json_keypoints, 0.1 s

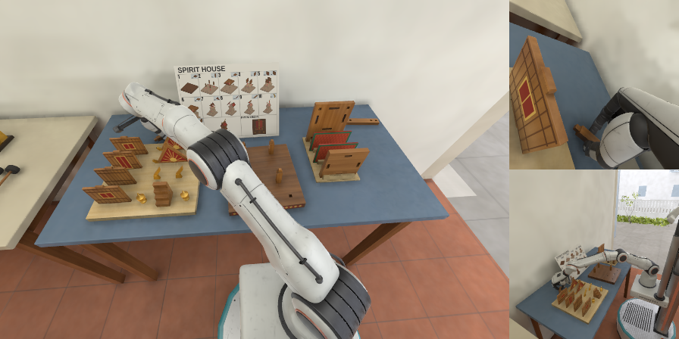R 746 514 2, 13 -20 -97, 84 55 1, 1, tips 22 50 176, 23 83 178, 9 61 96, -14 57 86, -30 57 77. Base. Head -4 51. Camera 18 153 615, 63 -5 -78, -7 -100 0
{"arm": {"points": [729.5, 537.5, 118.5, 736.7, 508.2, 1.9, 754.3, 519.7, 2.0], "thumb": [21.6, 50.0, 176.0], "index": [22.7, 83.2, 177.9], "middle": [9.4, 61.3, 96.1], "ring": [-13.7, 57.3, 85.6], "little": [-29.9, 56.8, 77.0]}, "base": [0.0, 0.0, 0.000], "head": [-0.069, 0.889]}

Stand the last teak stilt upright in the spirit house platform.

{"arm": {"points": [728.9, 537.9, 119.0, 735.9, 508.5, 2.5, 752.7, 519.4, 2.4], "thumb": [23.4, 68.6, 169.8], "index": [26.1, 64.3, 170.7], "middle": [9.3, 61.3, 93.0], "ring": [-13.7, 58.0, 82.6], "little": [-29.7, 57.5, 74.8]}, "base": [0.0, -0.1, 0.000]}
